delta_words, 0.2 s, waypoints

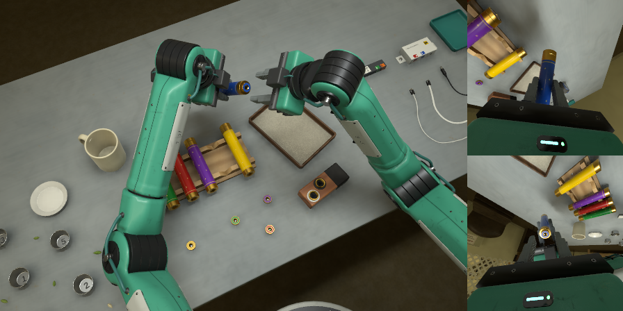R 56 703 472, -55 73 40, -23 33 -91, 40. L -19 787 524, 37 88 30, 18 -38 91, 29. Camera 965, 0 91 41, 100 0 0

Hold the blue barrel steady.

R left 8 down 9 away 5 tipnear 5 cw 7 tipleft 3 L down 1 tipleft 1 close 29
